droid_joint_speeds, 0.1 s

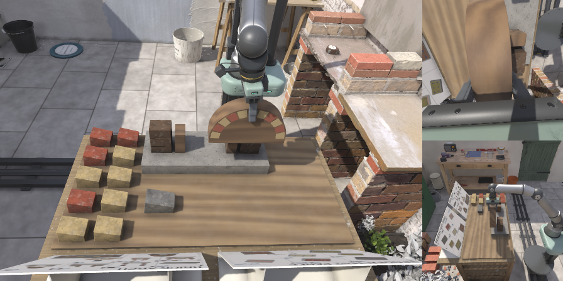R joints 15 38 7 55 3 88 81, 652 -93 304, 0 13 -99, -100 0 0, 56. Torso joints 497. Base. Camera 1343 -287 858, -71 8 -70, 5 100 7

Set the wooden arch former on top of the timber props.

[0.31, -0.21, -0.06, 0.19, 0.04, 0.06, -0.34, 0.59, 0.000, 0.000, 0.000, 0.00]
